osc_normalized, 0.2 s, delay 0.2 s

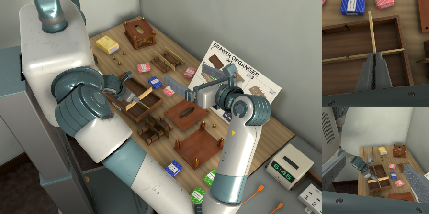R 388 -155 580, -22 91 -34, 97 19 -14, 128. L 302 228 72, 47 25 -85, 46 -89 0, 4. Base. Camera 108 -726 1205, 20 59 -78, 95 -32 0

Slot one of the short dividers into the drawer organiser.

[0.000, 0.000, 0.000, 0.000, 0.000, 0.000, -1.00, -0.006, -0.001, -0.020, -0.003, -0.010, 0.001, 1.00, 0.000, 0.000, 0.000]
